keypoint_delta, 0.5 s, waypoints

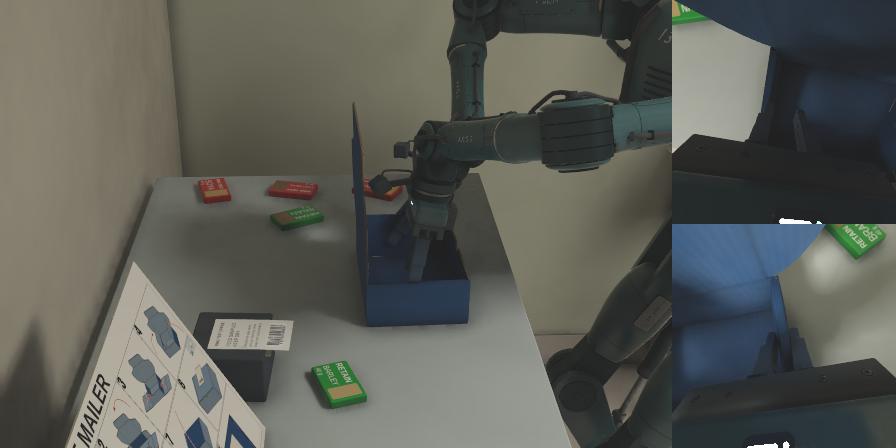R 91 807 1544, -60 80 0, -6 -5 100, 18. L 113 764 1342, -18 98 -12, -3 11 99, 29. Base. Camera 850, -1 45 89, 100 1 0

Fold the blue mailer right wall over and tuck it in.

R498503497500500530503500494 L500511497501499500501502508 B500500500
